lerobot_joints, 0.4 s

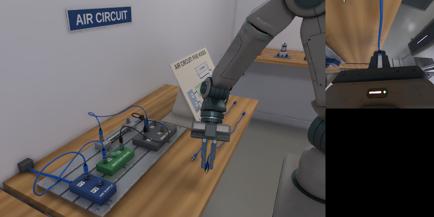R joints -43 21 -47 136 57 60 27, 363 130 70, -15 54 -83, -96 -28 -1, 11. Torso joints 485. Base. Camera 185 715 516, 44 -80 -41, -87 -49 0
{"j1.pos": -43.5, "j2.pos": 20.6, "j3.pos": -46.8, "j4.pos": 136.1, "j5.pos": 57.2, "j6.pos": 60.1, "j7.pos": 27.0, "grip.pos": 10, "t1.pos": 484.7, "forward.pos": 0.0, "left.pos": 0.0, "turn_left.pos": 0.0}

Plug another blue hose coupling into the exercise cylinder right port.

{"j1.pos": -54.6, "j2.pos": 15.7, "j3.pos": -49.4, "j4.pos": 128.7, "j5.pos": 39.5, "j6.pos": 57.9, "j7.pos": 39.0, "grip.pos": 0, "t1.pos": 485.1, "forward.pos": 0.0, "left.pos": 0.0, "turn_left.pos": 0.0}
